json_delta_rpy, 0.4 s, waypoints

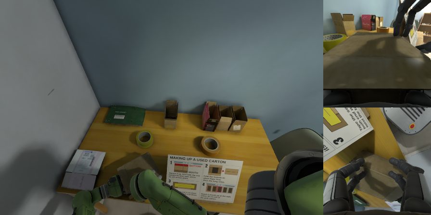R 327 -18 84, 27 -6 -96, -57 80 -21, 56, tips 19 -36 146, 18 36 146, -18 36 146, -18 -37 147. L 397 37 37, 25 -95 -18, -97 -26 1, 107, tips 19 60 150, 18 -63 152, -18 -62 150, -18 60 152. Base. Camera 108 -20 840, 67 -17 -73, -25 -97 0

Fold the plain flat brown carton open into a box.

{"right": {"position": {"x": 1.1, "y": 0.2, "z": -2.0}, "rotation": {"roll": 0.4, "pitch": 0.2, "yaw": -0.4}, "thumb": {"thumb_x": 0.0, "thumb_y": -0.1, "thumb_z": 0.0}, "index": {"index_x": 0.0, "index_y": 0.2, "index_z": 0.0}, "middle": {"middle_x": 0.0, "middle_y": -0.6, "middle_z": -0.3}, "ring": {"ring_x": 0.0, "ring_y": 4.0, "ring_z": 0.0}}, "left": {"position": {"x": -1.4, "y": -1.7, "z": -1.8}, "rotation": {"roll": 0.4, "pitch": 0.0, "yaw": 0.1}, "grip": 1.00, "thumb": {"thumb_x": 0.0, "thumb_y": 37.5, "thumb_z": -18.3}, "index": {"index_x": 0.0, "index_y": -41.4, "index_z": -25.3}, "middle": {"middle_x": 0.0, "middle_y": -48.9, "middle_z": -30.0}, "ring": {"ring_x": 0.0, "ring_y": 50.5, "ring_z": -31.0}}, "base": {"forward": 0.1, "left": 0.0, "turn_left": 0.0}}
